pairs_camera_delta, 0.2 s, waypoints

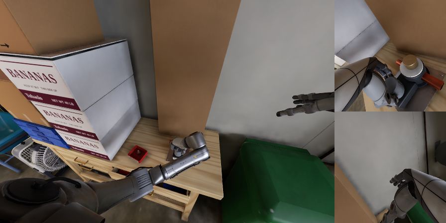R 407 -21 388, -39 4 92, 86 -35 38, 104, tips 9 -10 133, 25 112 135, 7 113 135, -11 113 131. L 75 263 800, 1 78 62, 82 35 -45, 48, tips 13 -16 134, 26 -80 135, 7 -81 136, -11 -44 71. Camera 789, 0 -78 -62

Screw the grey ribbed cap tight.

R: position x=+0 y=+0 z=+0 | L: position x=+0 y=+0 z=-1 rotation rx=+0.0 ry=+0.0 rz=+0.2 grip=-10 thumb thumb_x=+1 thumb_y=-11 thumb_z=-1 index index_x=+0 index_y=+4 index_z=+0 middle middle_x=+0 middle_y=+5 middle_z=-2 ring ring_x=+0 ring_y=+0 ring_z=+0
